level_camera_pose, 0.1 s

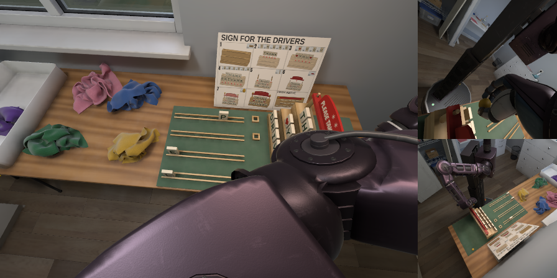R 325 413 111, -9 100 1, -80 -6 -60, 15, tips 12 26 104, 19 54 103, 3 54 104, -8 34 55, -18 33 50. Base. Head -32 64. Camera 655, 0 90 44, 100 0 0
R581603278491600501420494440015t500500500i500500500m500500500r500500500l500500500 B500500500 E500500

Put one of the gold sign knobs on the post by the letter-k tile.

R589603276499600500428499430001t500506499i500498499m500497499l500500499
